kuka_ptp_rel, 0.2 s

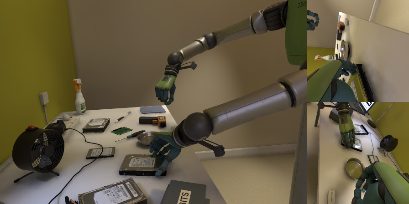R joints 63 58 -82 92 81 -40 -10, 573 -262 129, -1 0 -100, 75 66 -1, 0, tips 17 37 106, 19 52 108, 7 44 68, -10 41 61, -21 40 55. L joints 54 1 -49 23 96 -47 -133, 709 10 14, 59 -18 -79, 28 96 -1, 96, tips 15 14 122, 21 -107 124, 4 -105 125, -12 -105 121, -28 -103 103. Camera 878 607 373, -25 -94 -24, -96 27 -4

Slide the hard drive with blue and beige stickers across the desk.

L: PTP_REL {A1 -0.01, A2 0.02, A3 -0.01, A4 0.05, A5 -0.02, A6 0.01, A7 0.04}
L: GRIP(85.7)
L: SET_thumb({thumb_x 0.8, thumb_y -21.9, thumb_z 2.8})
L: SET_index({index_x -0.2, index_y 13.3, index_z 3.3})
L: SET_middle({middle_x 0.0, middle_y 6.2, middle_z 0.8})
